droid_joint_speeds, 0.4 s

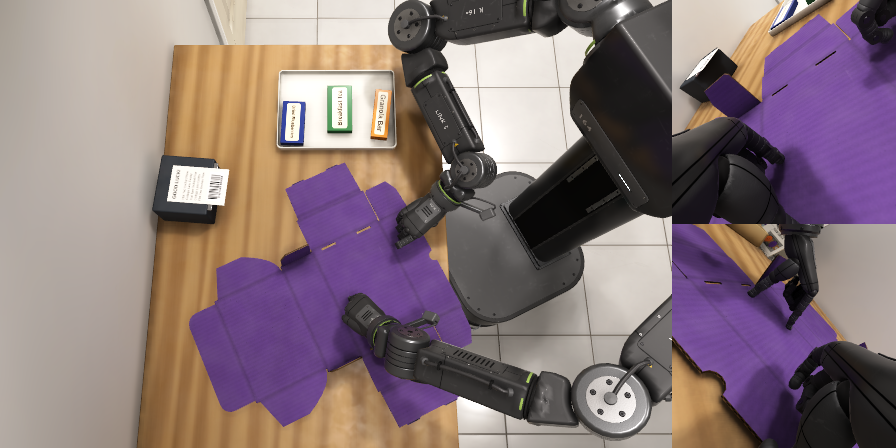R joints 46 39 -89 126 -2 -78 82, 418 -55 12, 20 4 -98, 96 20 21, 32, tips 13 8 92, 13 68 91, 5 37 62, -8 34 56, -18 33 50. L joints 81 25 -110 70 118 -33 -45, 573 41 13, 0 -1 -100, -30 95 -1, 50, tips 12 5 105, 12 -78 107, 5 -38 53, -8 -36 47, -18 -35 43. Torso joints 770. Base. Camera 666 109 1056, -11 -24 -96, -90 43 0

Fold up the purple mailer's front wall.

[-0.07, -0.01, -0.04, 0.00, -0.10, 0.00, 0.03, 0.64, 0.000, -0.001, 0.000, 0.000, 0.000, 0.000, 0.000, 0.000, 0.000, 0.000, 0.000, 0.000, 0.000, 0.000, 0.000, 0.00, 0.00, 0.00, 0.01, 0.00, 0.00, 0.01, 0.57, 0.000, 0.002, 0.000, -0.001, -0.004, 0.001, 0.000, 0.000, 0.000, 0.000, 0.000, 0.000, 0.000, 0.000, 0.000, 0.000, 0.000, 0.000, 0.000]
